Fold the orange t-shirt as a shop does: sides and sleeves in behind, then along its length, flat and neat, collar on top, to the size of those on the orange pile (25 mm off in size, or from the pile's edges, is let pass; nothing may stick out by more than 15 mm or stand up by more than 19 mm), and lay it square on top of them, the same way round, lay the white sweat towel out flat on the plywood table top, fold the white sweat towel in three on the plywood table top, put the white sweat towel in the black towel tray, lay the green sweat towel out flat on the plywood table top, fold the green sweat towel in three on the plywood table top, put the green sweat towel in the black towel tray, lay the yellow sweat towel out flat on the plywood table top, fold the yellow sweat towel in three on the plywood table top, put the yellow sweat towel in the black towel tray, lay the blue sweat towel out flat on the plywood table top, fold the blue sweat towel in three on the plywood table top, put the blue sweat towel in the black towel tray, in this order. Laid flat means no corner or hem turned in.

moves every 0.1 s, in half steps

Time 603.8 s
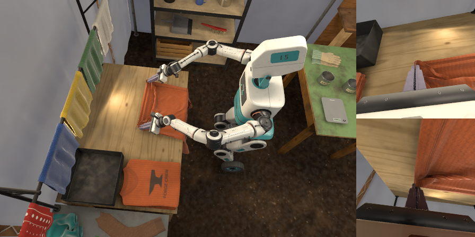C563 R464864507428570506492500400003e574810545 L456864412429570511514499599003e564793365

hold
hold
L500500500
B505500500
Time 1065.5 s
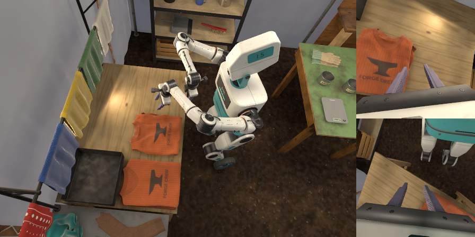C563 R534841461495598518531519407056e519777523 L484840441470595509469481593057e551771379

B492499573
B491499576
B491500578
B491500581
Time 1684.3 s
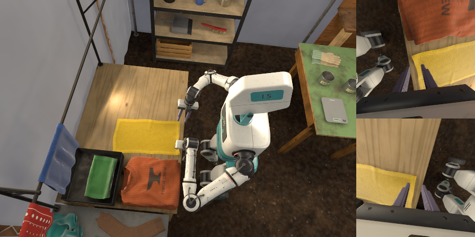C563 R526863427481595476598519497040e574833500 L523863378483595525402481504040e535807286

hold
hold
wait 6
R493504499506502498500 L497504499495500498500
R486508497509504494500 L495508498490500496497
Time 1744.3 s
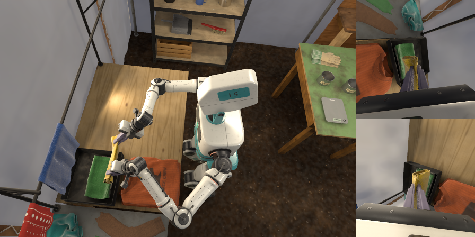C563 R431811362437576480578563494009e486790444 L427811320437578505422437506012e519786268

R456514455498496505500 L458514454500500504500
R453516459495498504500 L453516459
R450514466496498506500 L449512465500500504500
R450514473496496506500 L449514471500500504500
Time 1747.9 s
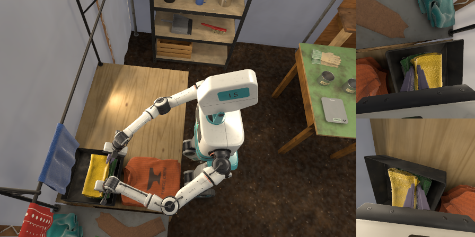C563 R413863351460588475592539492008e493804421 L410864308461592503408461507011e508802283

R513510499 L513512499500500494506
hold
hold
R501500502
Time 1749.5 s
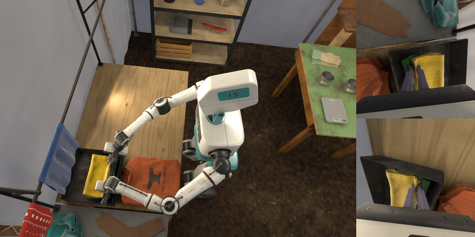C563 R415864351462589475592538493008e493805421 L412864308463593503407463507011e508802283

R516498498500498496524 L514494497497498497521
R514494498 L512492497
R506494500 L506492500
R502496499
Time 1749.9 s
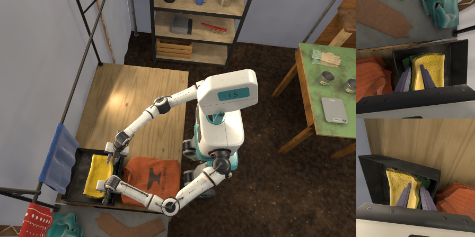C563 R417863350463590475593536493032e493805422 L414863308464593502407464507032e509801281

hold
hold
hold
hold
R504492500499500498500 L504492500501502497500
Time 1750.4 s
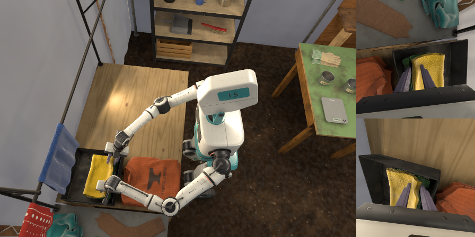C563 R417863350464590475593536493032e493805422 L414863308464593502407464507032e509801281

R509484501499500496500 L509484501
R511476500499500496500 L511478500500500496500
R511474500500500494503 L511476500501500493503
R509472501 L509472501
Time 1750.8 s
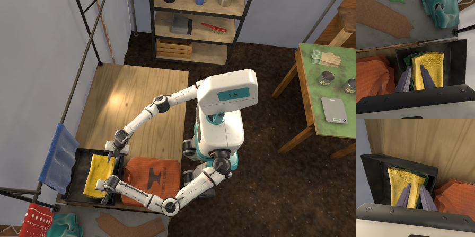C563 R419858350467591475594532493033e492803423 L416858308468595503406468507034e509799281

R509472501499500498505 L509470501501500497505
R510468503 L510466498500500500500
R509464505499500503500 L508464499
R508462503 L507462501499500503500
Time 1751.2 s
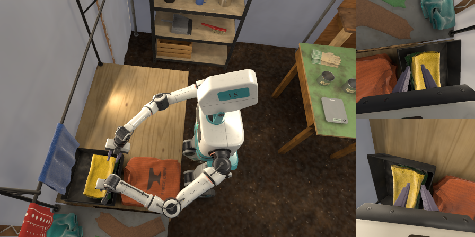C563 R421850351466590474594533493037e491801426 L418850308468595503406467507037e509797279

R509462505499500503504 L508462503500500504504e507478486
R511462506498498505500 L512462502502500506500e510484483
R512462508499498507500 L513462501503500507500e517490478
R513464510501500508500 L512464504503502507500
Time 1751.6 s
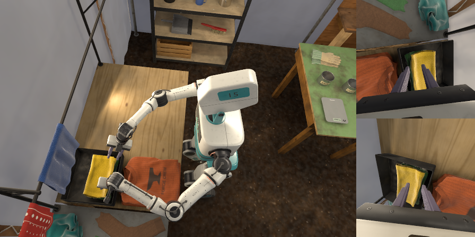C563 R424842353463589473593537493041e489800431 L420842309463593504408463507041e512793276

R515464509502500510503 L512464504506502509504
R515464509499500509500 L514464503506502509500
R515466511499500509500 L515466505504502509500
R516468513499500509500 L514466507504502509500
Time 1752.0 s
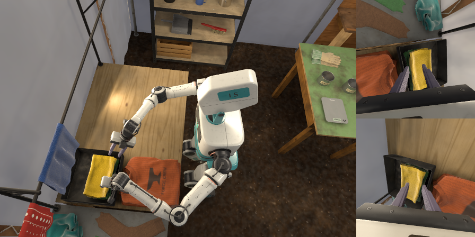C563 R427834355456585473589544493044e488799437 L423834310457590508410456507045e517792271

R516470513501500508504 L516468507506502509503
R516472513501500508500 L516472507505502507500
R516474513501498508500 L516474507505502507500
R514476514500498506500 L514474507503502507500
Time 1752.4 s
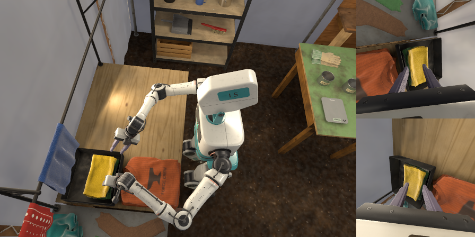C563 R430828358450582473586550494048e487799442 L427828311451587511413450507048e521792267

R513478512500500504500 L514478507502502506500
R513482510500500504500 L513482506502500506500
R512484508500500504500 L510484504504500505503
R507490506 L505490502
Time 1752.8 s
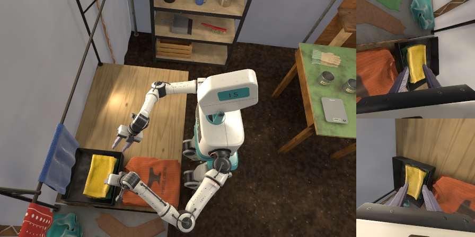C563 R433824360448581472585553493048e487798445 L429824312448584513415447506048e524791265

R501496502501500502500
hold
hold
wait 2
R499494496498498505500 L499494496500500506500
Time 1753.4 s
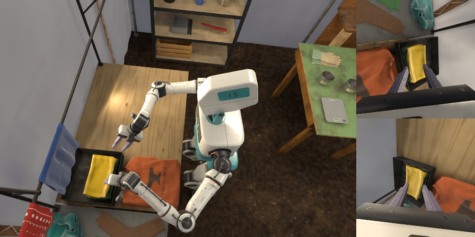C563 R433824360447580473584553494048e487798446 L429824312448584513415447506051e524791264

R495486493496494510503 L499486492500500511500
R494482491495492515500 L497482488502500514500
R494480490493492516500 L496480489504502516500
R493478488494492517500 L497478486502502516500
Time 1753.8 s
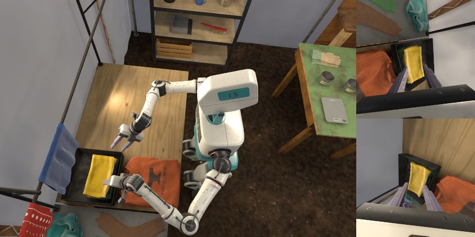C563 R432820358441574467579561496051e487799448 L429820310440579515421439506051e529792261

R493476488494490517500 L497476486503500518500
R495476487493490520500 L496476484504500520500
R492474486491490521500 L496474484504502520503
R491474484492488523500 L496472484503502523500
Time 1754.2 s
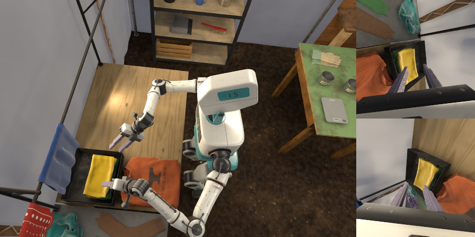C563 R430815355434563459570572497051e488801452 L428815307429569517431428505051e536792257

R491472484492488523503 L495472483503500523500
R494472485490488523500 L495472483505500524500
R493472483491488525500 L495472483505502524500
R493472483493486525500 L494472481503502525500
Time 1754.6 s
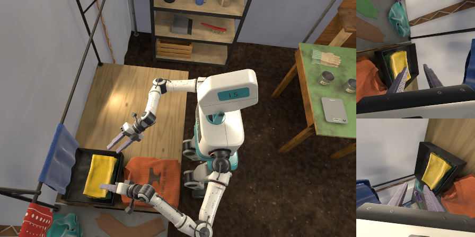C563 R429809352428547449556583498054e489804456 L427809303419555519445417503054e544793254

R494472481493482525500 L494472481503502523500
R494472481493482525500 L496472480503504523500
R494472481493482525500 L496472480502504525500
R498474479495482524500 L496474480503504523500
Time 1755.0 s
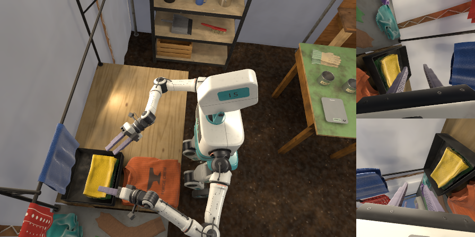C563 R428803347429531437540592500054e490807459 L426803299410539522461408502054e552792251

R497474482494482522500 L497474482503504523500
R495476483494482522500e509526505 L495474483503504523500
R496476484494484522500e510528503 L496478484502504521500
R496478484496486521500e508524499 L494480485502502521500
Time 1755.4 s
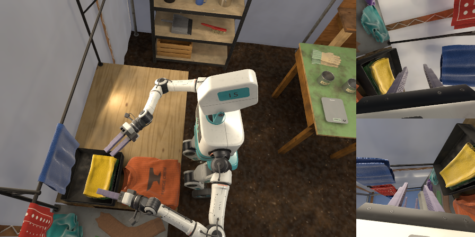C563 R427797343433517427524597500054e491811461 L425797295406523525476403502054e557791250

R494480490496490521500e509526494 L494480485503502523500
R494482490498494522500e508524493 L494480490503502523500
R494482491500498522500e507526486 L493482492502500521500
R493486494500500522500e510530483 L491486495502500521500
